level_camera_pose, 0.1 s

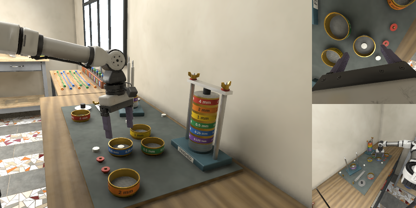R -103 307 670, 12 99 -7, -53 0 -85, 94. Base. Camera 1264, 2 30 95, 100 -5 0
R474577417512599493447500415094 B500500500

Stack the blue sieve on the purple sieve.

R475579417505600497446500416096
